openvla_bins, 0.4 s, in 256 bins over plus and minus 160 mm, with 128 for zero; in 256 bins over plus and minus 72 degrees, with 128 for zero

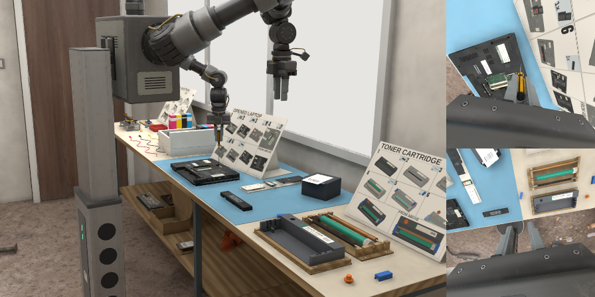R 194 -176 1616, 0 97 24, 48 21 -85, 30. L -20 -48 2298, 0 97 24, 100 1 -6, 14. Base. Camera 1457, 0 -97 -24

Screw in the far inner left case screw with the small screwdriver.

128 128 128 128 128 128 69 127 128 128 128 212 149 0 128 128 128
